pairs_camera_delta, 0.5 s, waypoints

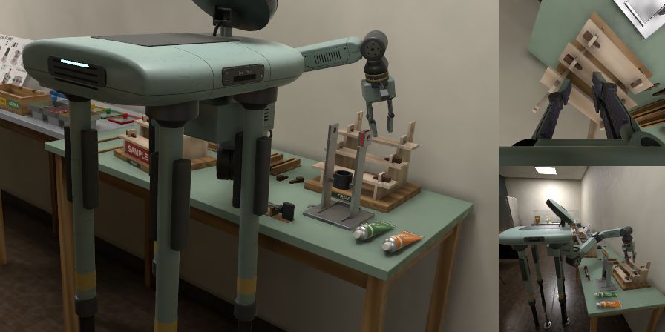R 386 -114 1628, 19 88 44, -98 18 6, 36. Base. Camera 594, 6 -95 -31

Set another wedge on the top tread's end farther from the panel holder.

position x=-60 y=+4 z=+29 rotation rx=-2.4 ry=-27.4 rz=-19.1 | base forward=+0 left=+0 turn_left=+0.0
